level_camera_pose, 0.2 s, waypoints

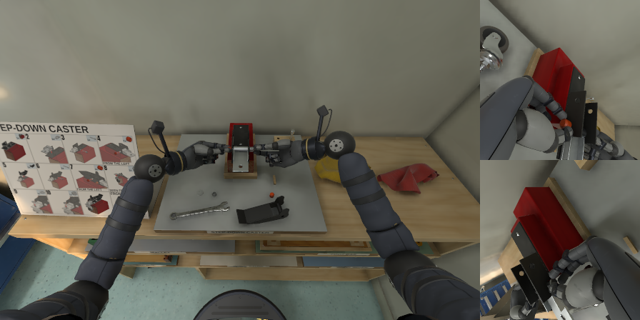R 56 439 414, -100 0 1, 1 87 50, 3, tips 15 38 124, 24 56 125, 6 56 125, -10 40 66, -21 39 59. L -43 440 415, 99 6 10, 11 -50 -86, 4, tips 15 -32 125, 16 -58 126, 6 -44 74, -10 -40 66, -21 -39 60. Base. Head 0 50. Camera 606, 0 77 64, 100 0 0
R514610354400500501501587550003t500500500i500500500m500500500r500500500l500500500 L489610354599506510511450414004t500500500i500500500m500500500r500500500l500500500 B500500500 E500500

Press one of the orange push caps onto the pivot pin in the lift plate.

R514610353400500500500587550003 L489610354600505508510450414000t501489496i502512496m500500495r500500495l501500496 E499500
